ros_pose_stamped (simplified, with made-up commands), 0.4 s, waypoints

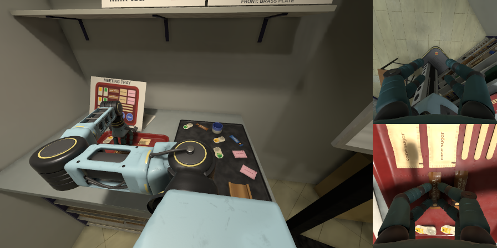R 440 -517 820, 0 0 -100, 1 100 0, 10, tips 19 -13 130, 19 13 130, -19 13 130, -19 -13 130. L 265 289 1070, 0 0 -100, 71 -70 0, 40, tips 19 28 131, 19 -28 131, -19 -28 131, -19 28 131. Base. Head -83 37. Camera 63 -86 1311, 9 -79 -60, -99 -12 0
right_pose: {position: {x: 0.4399, y: -0.5171, z: 0.8197}, orientation: {x: 0.004, y: 1.000, z: -0.001, w: 0.001}}
right_gripper: {position: 0.0101}
right_thumb: {thumb_x: 0.0186, thumb_y: -0.0133, thumb_z: 0.1303}
right_index: {index_x: 0.0186, index_y: 0.0130, index_z: 0.1304}
right_middle: {middle_x: -0.0186, middle_y: 0.0129, middle_z: 0.1304}
right_ring: {ring_x: -0.0186, ring_y: -0.0126, ring_z: 0.1302}
left_pose: {position: {x: 0.2653, y: 0.2889, z: 1.0699}, orientation: {x: -0.922, y: -0.388, z: -0.002, w: 0.002}}
left_gripper: {position: 0.0396}
left_thumb: {thumb_x: 0.0186, thumb_y: 0.0278, thumb_z: 0.1313}
left_index: {index_x: 0.0186, index_y: -0.0280, index_z: 0.1309}
left_middle: {middle_x: -0.0186, middle_y: -0.0280, middle_z: 0.1309}
left_ring: {ring_x: -0.0186, ring_y: 0.0280, ring_z: 0.1309}
base: {forward: 0.0000, left: 0.0000, turn_left: 0.000}
head: {pan: -1.450, tilt: 0.643}

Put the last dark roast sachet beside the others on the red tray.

right_pose: {position: {x: 0.4398, y: -0.5171, z: 0.8198}, orientation: {x: 0.004, y: 1.000, z: -0.001, w: 0.001}}
right_gripper: {position: 0.0229}
right_thumb: {thumb_x: 0.0186, thumb_y: -0.0198, thumb_z: 0.1311}
right_index: {index_x: 0.0186, index_y: 0.0194, index_z: 0.1312}
right_middle: {middle_x: -0.0186, middle_y: 0.0193, middle_z: 0.1313}
right_ring: {ring_x: -0.0186, ring_y: -0.0199, ring_z: 0.1310}
left_pose: {position: {x: 0.2654, y: 0.2890, z: 1.0698}, orientation: {x: -0.922, y: -0.388, z: -0.002, w: 0.002}}
left_gripper: {position: 0.0398}
left_thumb: {thumb_x: 0.0186, thumb_y: 0.0280, thumb_z: 0.1313}
left_index: {index_x: 0.0186, index_y: -0.0283, index_z: 0.1315}
left_middle: {middle_x: -0.0186, middle_y: -0.0282, middle_z: 0.1315}
left_ring: {ring_x: -0.0186, ring_y: 0.0282, ring_z: 0.1315}
